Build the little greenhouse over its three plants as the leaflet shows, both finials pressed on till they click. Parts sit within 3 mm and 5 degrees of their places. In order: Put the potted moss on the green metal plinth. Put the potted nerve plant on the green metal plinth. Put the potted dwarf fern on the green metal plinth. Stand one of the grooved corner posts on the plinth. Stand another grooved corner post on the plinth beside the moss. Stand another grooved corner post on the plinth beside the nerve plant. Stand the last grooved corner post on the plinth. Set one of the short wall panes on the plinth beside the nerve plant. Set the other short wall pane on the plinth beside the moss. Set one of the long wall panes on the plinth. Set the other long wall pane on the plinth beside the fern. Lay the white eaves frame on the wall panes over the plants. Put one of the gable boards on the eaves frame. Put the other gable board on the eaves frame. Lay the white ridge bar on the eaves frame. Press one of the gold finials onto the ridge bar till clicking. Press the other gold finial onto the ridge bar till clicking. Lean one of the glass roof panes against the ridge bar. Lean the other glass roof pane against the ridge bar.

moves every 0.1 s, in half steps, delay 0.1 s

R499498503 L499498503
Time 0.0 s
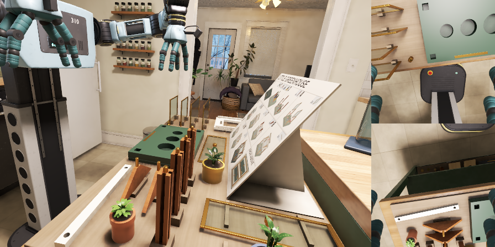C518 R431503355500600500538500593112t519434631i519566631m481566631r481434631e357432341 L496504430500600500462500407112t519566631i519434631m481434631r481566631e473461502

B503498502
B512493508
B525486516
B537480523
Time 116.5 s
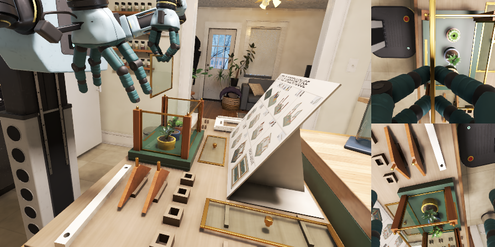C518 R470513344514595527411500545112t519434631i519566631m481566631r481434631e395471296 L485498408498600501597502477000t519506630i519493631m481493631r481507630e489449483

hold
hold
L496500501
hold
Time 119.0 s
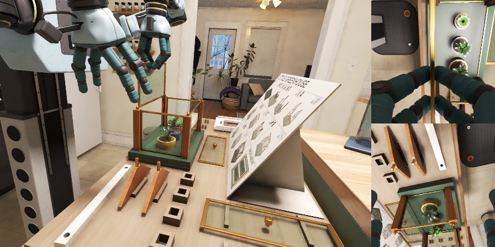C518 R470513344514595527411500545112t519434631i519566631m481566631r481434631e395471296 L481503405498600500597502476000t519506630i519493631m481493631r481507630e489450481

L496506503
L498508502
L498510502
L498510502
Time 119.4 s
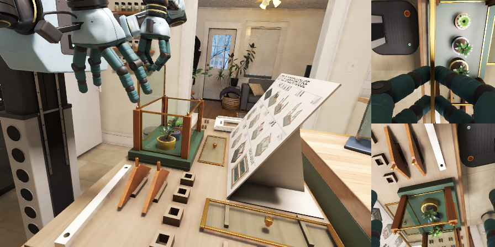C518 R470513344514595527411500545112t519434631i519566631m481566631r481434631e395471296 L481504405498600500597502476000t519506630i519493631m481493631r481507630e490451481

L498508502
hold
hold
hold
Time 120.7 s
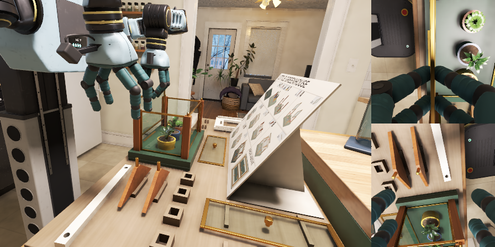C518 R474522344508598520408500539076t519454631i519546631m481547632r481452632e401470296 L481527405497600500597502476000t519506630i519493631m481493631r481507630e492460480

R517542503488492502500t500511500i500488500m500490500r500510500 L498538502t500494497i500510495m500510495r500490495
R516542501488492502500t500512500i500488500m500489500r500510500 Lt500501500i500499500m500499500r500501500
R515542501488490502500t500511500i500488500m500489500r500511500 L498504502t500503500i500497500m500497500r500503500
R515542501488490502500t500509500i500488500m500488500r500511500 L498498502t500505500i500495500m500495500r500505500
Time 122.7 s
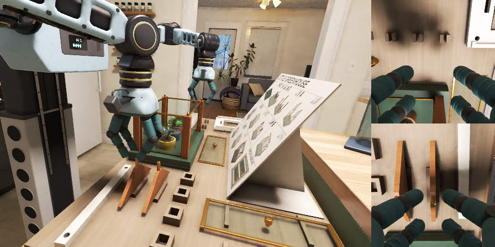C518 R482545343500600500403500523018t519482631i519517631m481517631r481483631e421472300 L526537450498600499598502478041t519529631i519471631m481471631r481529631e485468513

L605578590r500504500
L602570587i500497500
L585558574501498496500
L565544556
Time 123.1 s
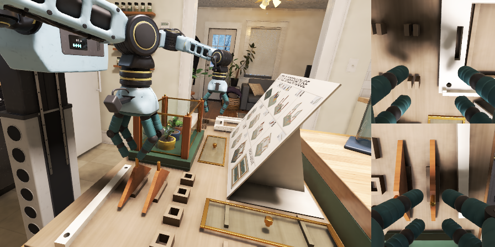C518 R482544343500600500403500523018t519482631i519517631m481517631r481483631e421472300 L543549464498600499598502479050t519533631i519467631m481467631r481533631e486474512

L538528533
L517514515
hold
hold
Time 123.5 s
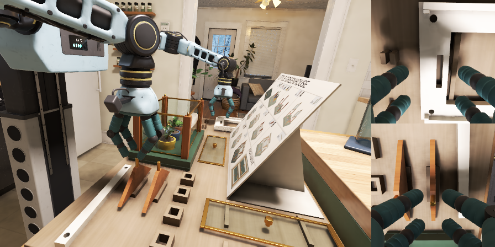C518 R482544343500600500403500523018t519482631i519517631m481517631r481483631e421472300 L550554470499600499598501480050t519533631i519467631m481467631r481533631e487478509

hold
hold
L498498500
hold
L498496498
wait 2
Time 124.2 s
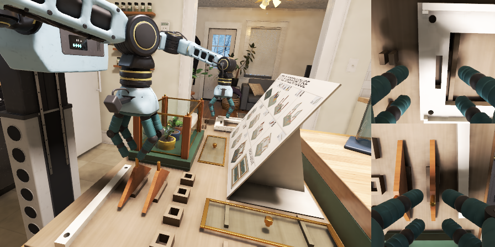C518 R482544343500600500403500523018t519482631i519517631m481517631r481483631e421472300 L550554469500600499598500480050t519533631i519467631m481467631r481533631e487478509

hold
hold
L498522502502502500500
L499544504
L499558504
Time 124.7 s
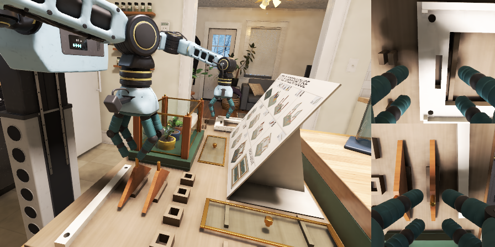C518 R482544343500600500403500523018t519482631i519517631m481517631r481483631e421472300 L550555470500600500598500479050t519533631i519467631m481467631r481533631e487478509

L498554502t500494500i500506500m500506499r500494500
L498536502t500488500i500512500m500512499r500488500
Lt500488500i500512500m500512500r500488500
Lt500497499i500506499m500506499r500495499
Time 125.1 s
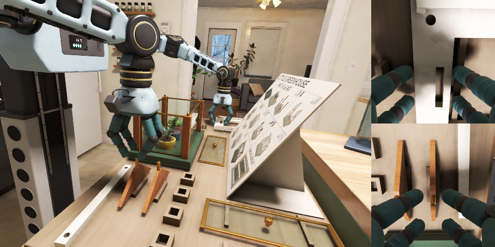C518 R482544343500600500403500523018t519482631i519517631m481517631r481483631e421472300 L550563470500600500598500479035t519525631i519474631m481474631r481526631e488482506

Lt500489496i500519494m500519494r500483494
Lt500479491i500533485m500533485r500468486
L496498501t500474489i500537481m500537481r500462481
L491482504r500463482
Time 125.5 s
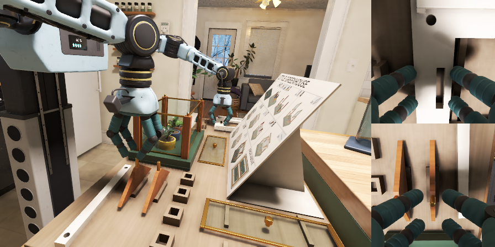C518 R482544343500600500403500523018t519482631i519517631m481517631r481483631e421472300 L550563470500600500598500479032t519524630i519476631m481476630r481524630e488482506

L478462511500502500500t500476490m500536482r500464482
L454436526e473458559
L427420542500504500500
L403404553500508500500
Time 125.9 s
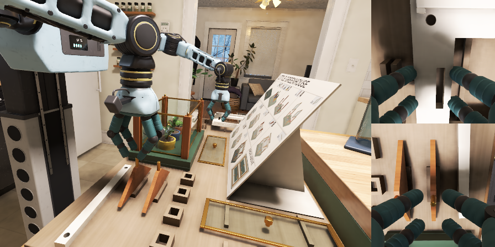C518 R482545343500600500403500523018t519482631i519517631m481517631r481483631e421472300 L545556473500600500597500478032t519524630i519476631m481476630r481524630e484477514

L391396554500514500500
L389388546498524500500
L392386531498532502500
L404390508500544502500
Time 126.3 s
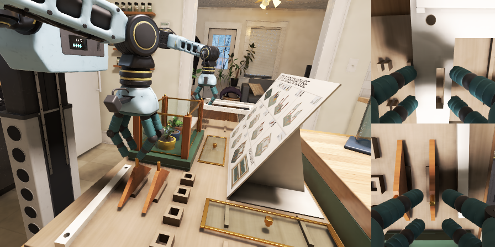C518 R482544343500600500403500523018t519482631i519517631m481517631r481483631e421472300 L528539481501600500594499467032t519524630i519476631m481476630r481524630e471471531

L417394483500554502500
L434406450500568502500
L449418421500580502500
L460438388500592502500e551464452
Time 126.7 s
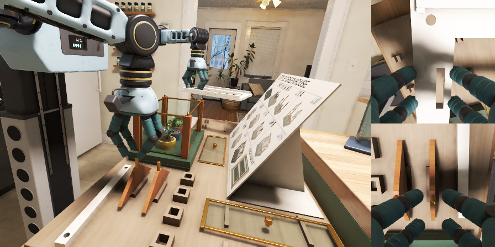C518 R482544343500600500403500523018t519482631i519517631m481517631r481483631e421472300 L516524476500600500578500438032t519524630i519476631m481476630r481524630e467468534

L469456363500602502500
L472476346500606500500
L472492338498606500500
L466506339498604500500
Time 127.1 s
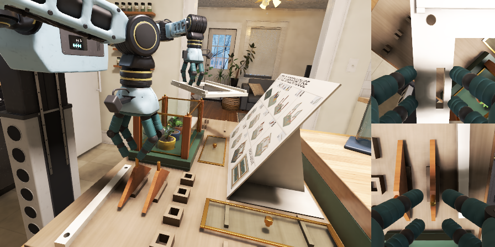C518 R482544343500600500403500523018t519482631i519517631m481517631r481483631e421472300 L513518456500600501539501408032t519524630i519476631m481476630r481524630e475464525

L460516349496598501500
L460522376496582501500
L464524407496562501500
L476516446496536501500
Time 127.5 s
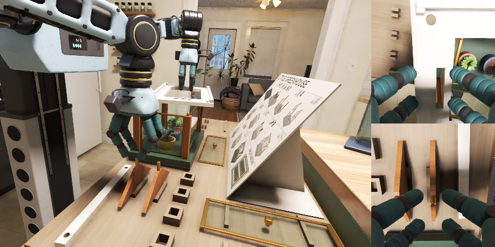C518 R482545343500600500403500523018t519482631i519517631m481517631r481483631e421472300 L506522431500600502484502401032t519524630i519476631m481476630r481524630e488463505

L486508474496518499500
hold
hold
hold
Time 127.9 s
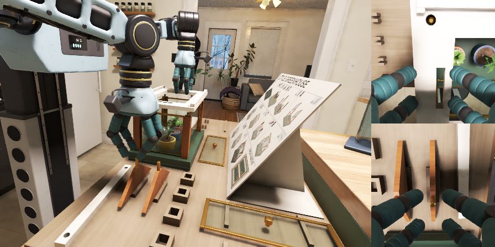C518 R482544343500600500403500523018t519482631i519517631m481517631r481483631e421472300 L505523428500600501477501403032t519524630i519476631m481476630r481524630e489463503

hold
L498504502496500501500
L496510503495500503500
L496518503e499504504
L496520503
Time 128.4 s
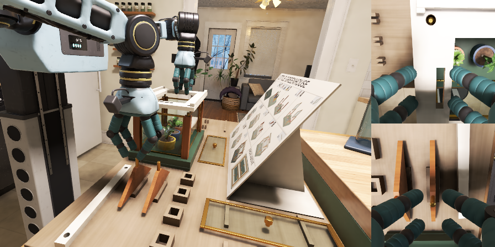C518 R482544343500600500403500523018t519482631i519517631m481517631r481483631e421472300 L505524428500600500477500403032t519524630i519476631m481476630r481524630e489464503

L498520502
L498518502
L498512500
hold
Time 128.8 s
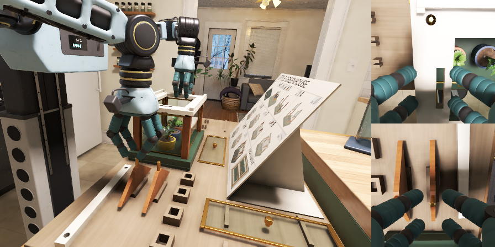C518 R482544343500600500403500523018t519482631i519517631m481517631r481483631e421472300 L505527428499600499477498403032t519524630i519476631m481476630r481524630e489465504

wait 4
L498500502
hold
hold
R498528500 Lt500488496i500520493m500520493r500480493
R500558500 L498502502t500499500i500499500m500499500r500499500
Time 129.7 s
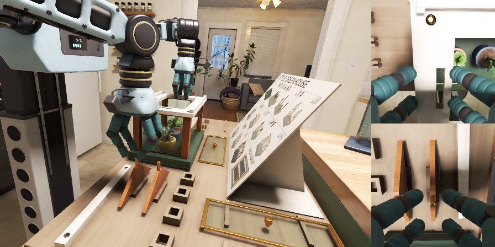C518 R482545343500600500403500523018t519482631i519517631m481517631r481483631e421472300 L505528428499600499477498403032t519524630i519476631m481476630r481524630e489465503

R498576500 Lt500502500i500498500m500498500r500502500
R498574500t500506500i500496501m500495500r500505500 L498498502t500504500i500496500m500496500r500504500
R498550502 L498476502t500505500i500495500m500495500r500505500
Rt500506500i500495500m500495500r500505500 L497452507t500506500i500495500m500495500r500505500
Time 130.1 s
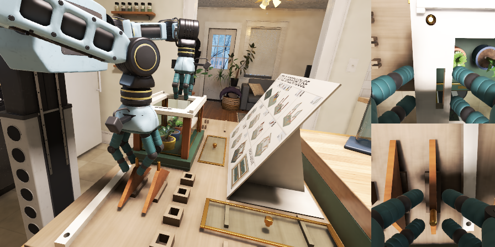C518 R482555343500600500403500523017t519484632i519517631m481517631r481483631e423475301 L505528428499600498477498403038t519527630i519473631m481473631r481527631e489465504

Rt500506500i500494500m500495500r500505500 L495444517t500503500
Rt500506500i500494500m500495500r500505500 L493452536501500504500t500497501i500503501m500503501r500497501
Rt500502500i500497500m500495500r500505500 L490472570504500507500t500493500i500511499m500510499r500489499
Rt500506497i500492496m500493497r500507497 L487492605504500509500t500496500i500504500m500504500r500496500
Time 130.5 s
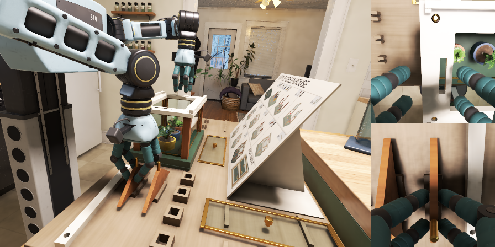C518 R482558343500600500403500523005t519491632i519511632m481511632r481489632e423476301 L504520431498600498477498403043t519530631i519470631m481470631r481530631e486463508

Rt500515492i500478488m500479489r500521489 L485508632504500511500t500496500i500505500m500505500r500495500
Rt500524486i500466478m500468479r500532478 L482516647505500513500t500498500i500503500m500503500r500497500
Rt500526484i500463474m500465475r500535474 L480518649505500515500t500490497i500516495m500516495r500484495
Rm500465475 L481520643508500517500t500496500i500503500m500503500r500497500
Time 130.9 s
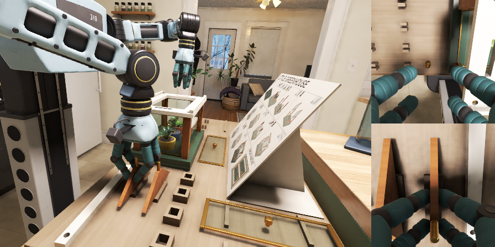C518 R482558343500600500403500523001t519492631i519510631m481509631r481492631e423476301 L502521452493600500477498403031t519525630i519477631m481477631r481523631e476466525

Rt500524485 L482518620507500515500t500499501i500499501m500499501r500501501
Rr500534476 L487514593507500513500t500494499i500510497m500509497r500490497
L491508557t500500501i500498501m500498501r500502501
R498496498 Lt500496499i500507498m500507498r500493498
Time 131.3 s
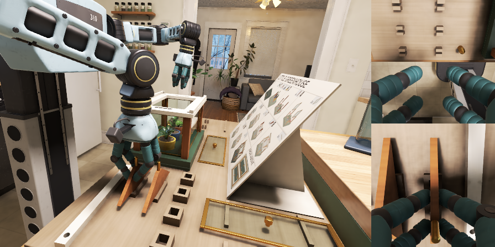C518 R482558343500600500403500523001t519493630i519510631m481509631r481492631e423476301 L500524471485599502477499403016t519518630i519486629m481485629r481515629e467470534

R498472498500494500500 Lt500503501i500493502m500494502r500507502
R498442500500484500500 Lt500502501m500495502
R502400508500462500500 Lr500506502
R505368515500438500500 Li500497501
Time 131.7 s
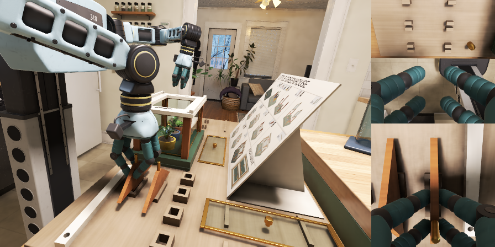C518 R482553343500600500402500519001t519493630i519510631m481509631r481492631e422474300 L500524473484599504477500403022t519520631i519482630m481481630r481519630e466470534

R509346525498418502500e507450505
R514340536498408502500e523444514
R518350556498410502500e542444524
R522368577498420502500e561446536
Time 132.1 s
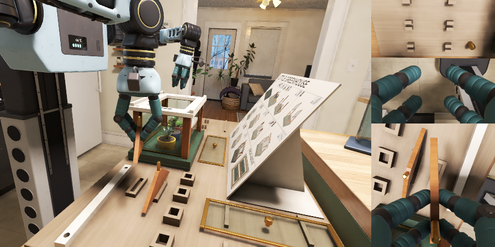C518 R484529347500600500403500476001t519493630i519510631m481509631r481492630e424466302 L500524473484599504477500403024t519520631i519480631m481480631r481520631e466469534

R526398605498430502500e583448554
R529426631498438502500
R534454652500444502500
R536474662500446502500
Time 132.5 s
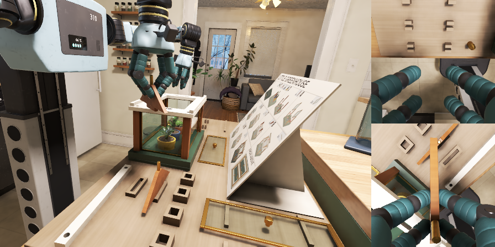C518 R488514361500600498417499444001t519493630i519510631m481509631r481492630e434460308 L500524473484599504477500403024t519520631i519480631m481480631r481520631e466470534

R537488668500448500500
R538498670502448500500
R538508670502448500500
R537514668502448500500
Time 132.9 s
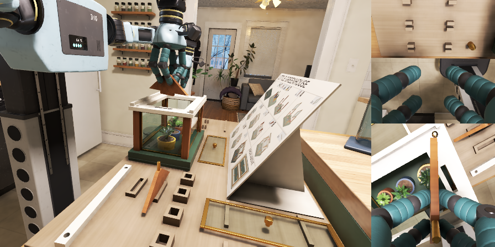C518 R495511390499600497440497420001t519493630i519510631m481509631r481492630e455457331 L500524473484599504477500403024t519520631i519480631m481480631r481520631e466470534

R536520664502448498500e562510649
R535522656502450498500
R529524631502458498500
R523522599502468498500
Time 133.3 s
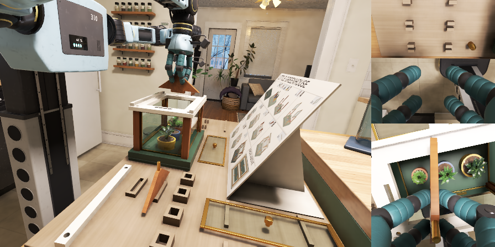C518 R502514416498600497465496406001t519493630i519510631m481509631r481492630e464459355 L500524473484599504477500403024t519520631i519480631m481480631r481520631e466469534

R512516559502480498500
hold
Rt500523487i500463473m500465474
hold
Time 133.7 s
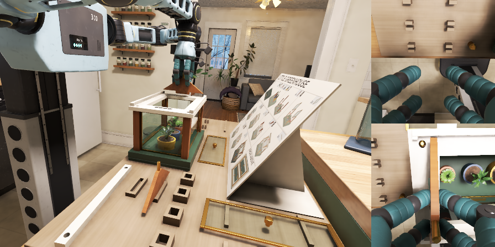C518 R504516427499600497476497403001t519493630i519510631m481509631r481492630e465460362 L500524473484599504477500403024t519520631i519480631m481480631r481520631e466469534

R498500498502500498500
hold
hold
hold
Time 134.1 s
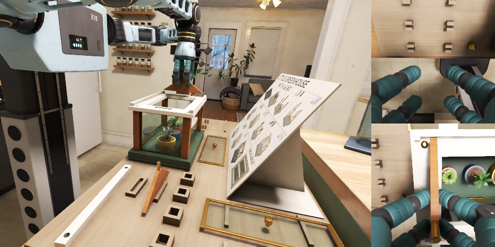C518 R504516427500600497477497403001t519493631i519510631m481509631r481492631e465460362 L500524473484599504477500403024t519520631i519480631m481480631r481520631e466469534

hold
hold
R497498496 L497498496
hold
hold
L495498497
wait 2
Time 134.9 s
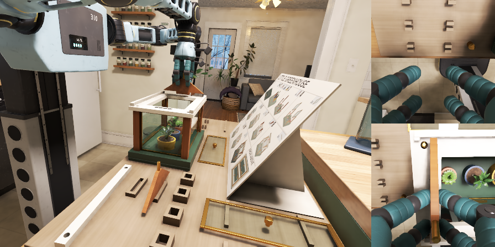C518 R504516427500600497477497403001t519493631i519510631m481509631r481492631e465460362 L500524473484599504477500403024t519520631i519480631m481480631r481520631e466469534

L498498498
R498500498500498500500
R495500497500496500500
R495506497
R495514497500496500500
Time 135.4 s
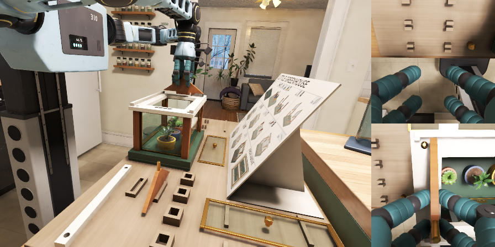C518 R504517426500600497478497403001t519493631i519510631m481509631r481492631e465460362 L500524473484599504477500403024t519520631i519480631m481480631r481520631e466469534

R496520499
R498520500498498500500
R498516500
R498510500498500500500
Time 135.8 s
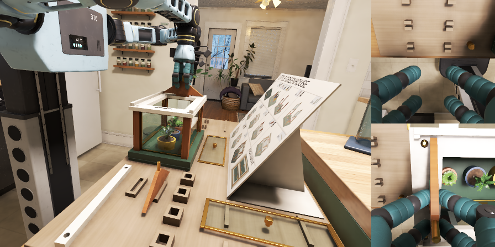C518 R504520427500600497479497402001t519493631i519510631m481509631r481492631e466462362 L500524473484599504477500403024t519520631i519480631m481480631r481520631e466469534

hold
hold
hold
L486520482499500496500
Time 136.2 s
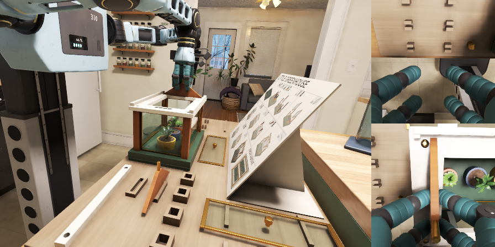C518 R504521427499600496479496402001t519493631i519510631m481509631r481492631e466462363 L500524473484599504477500403024t519520631i519480631m481480631r481520631e466469534

L477544466498500492500
L459574443498500488500e518506486
L450596427497500484500e528516480
L444610418496500482500e540520467
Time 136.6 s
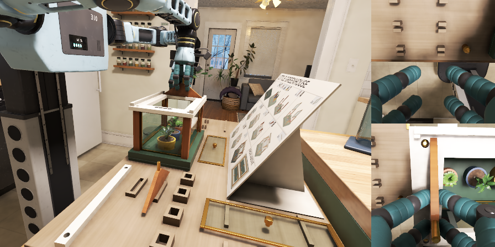C518 R504521427499600496479496402001t519493631i519510631m481509631r481492630e466462363 L495534465489599503477501403024t519520631i519480631m481480631r481520631e469471532

L442612418494502481500
L451598431494502483500
Rt500517491i500470481m500472482r500527483 L462576447493502487500
Rt500506497i500489495m500489495r500510495 L475548466
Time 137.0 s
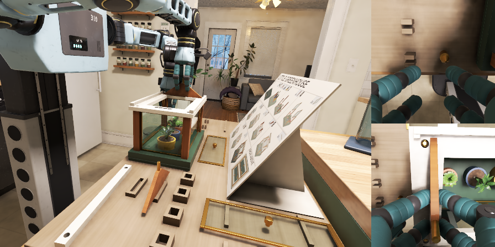C518 R504521427499600496479496402001t519493631i519510631m481509631r481492631e466462363 L488549455497600502476501403024t519520631i519480631m481480631r481520631e475474527

Rt500499500i500501500m500501500r500499500 L486524482497500495500
Rt500497500i500503500m500503500r500497500
Rt500496500i500505500m500505500r500496500
Rt500493500i500506500m500507500r500493500
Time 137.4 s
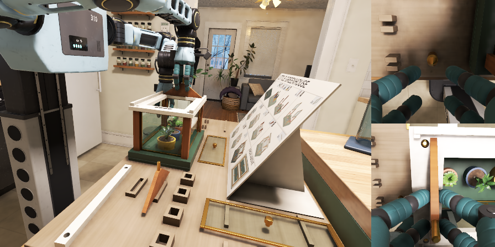C518 R504520427499600496479496402007t519490631i519513631m481512631r481489631e466462363 L486554452500600500476500403024t519520631i519480631m481480631r481520631e477477524

Ri500504500m500505500r500495500
Ri500502500m500502500
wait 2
R498494498
R498470498
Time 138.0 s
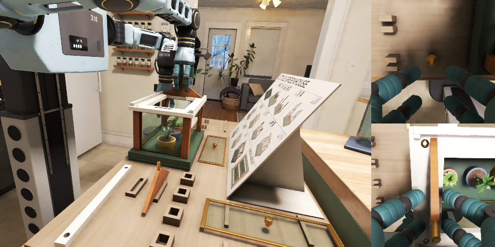C518 R504521427499600496479496402017t519483631i519517631m481517631r481484631e466462363 L486554452500600500476500403024t519520631i519480631m481480631r481520631e477477524

R498442498500502500500t500499500m500501500r500499500
R496416489500510500500
R492406471500524500500
R486418431500540500500
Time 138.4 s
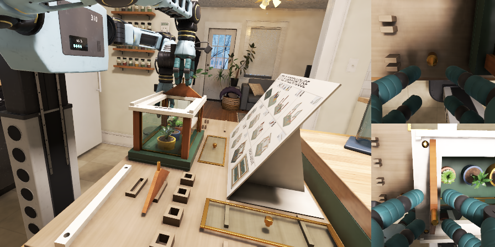C518 R504514427499600496478496403018t519483631i519517631m481517631r481483631e465459363 L486554452500600500476500403024t519520631i519480631m481480631r481520631e477477524

R479440390502556500500
R476468356502566500500
R474494338502570500500e456488356
R475516332500572502500
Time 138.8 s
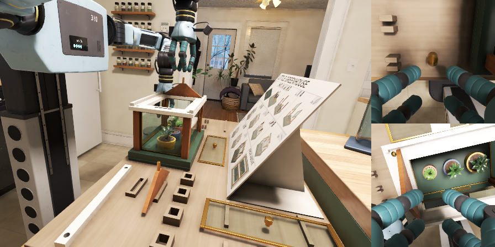C518 R502502410500600498449498414018t519482631i519517631m481518631r481483631e460453343 L486554452500600500476500403024t519520631i519480631m481480631r481520631e477477524

R475534332500572502500
R476550335500574502500
R479562339500574500500
R479574343500574500500
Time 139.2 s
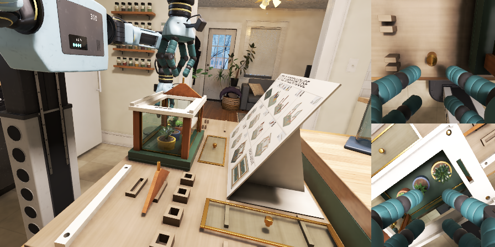C518 R498506386499600499422499437018t519482631i519517631m481518631r481483631e452455326 L486554452500600500476500403024t519520631i519480631m481480631r481520631e477476525

R481584349500574500500
R482594355500574500500
R484602364498574500500
R484612377498572500500e439540453
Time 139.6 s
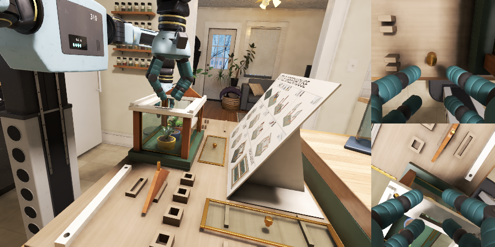C518 R495521359499600501402500479018t519482631i519517631m481518631r481483631e436464308 L486554452500600500476500403024t519520631i519480631m481480631r481520631e477476525

R488616392498568498500
R489606419498558498500
R493586446498544498500
R494554473500526498500
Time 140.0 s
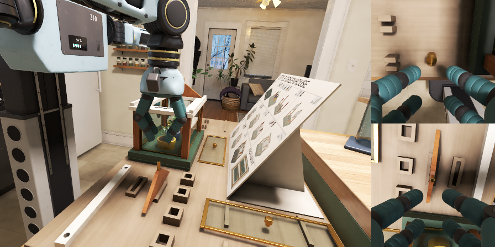C518 R494539342500600500401500515018t519482631i519517631m481518631r481483631e429470304 L486554452500600500476500403024t519520631i519480631m481480631r481520631e477477525

hold
R497508496
hold
hold
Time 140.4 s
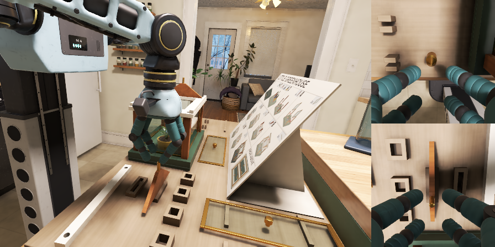C518 R493544340500600500403500523018t519482631i519517631m481518631r481483631e428471303 L486554452500600500476500403024t519520631i519480631m481480631r481520631e477477525

hold
hold
R498498502
R499498504 L499500504
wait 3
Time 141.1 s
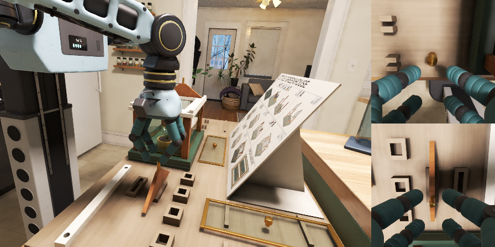C518 R494544340500600500403500523018t519482631i519517631m481518631r481483631e428471303 L486554452500600500476500403024t519520631i519480631m481480631r481520631e477477525

hold
R500530502
R502560502498500500500
R500578502
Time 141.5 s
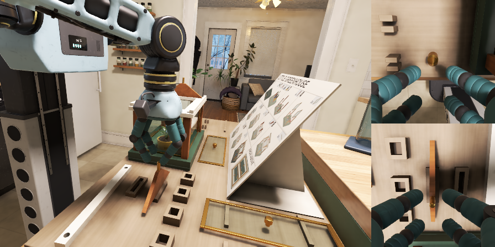C518 R494548340500600500403500523018t519482631i519517631m481518631r481483631e429472304 L486554452500600500476500403024t519520631i519480631m481480631r481520631e477477525

R500574502t500505500i500494500m500495500r500505500 L500500500
R498550500
R498526500t500505500i500494500m500495500
Rt500505500i500494500m500495500r500505500
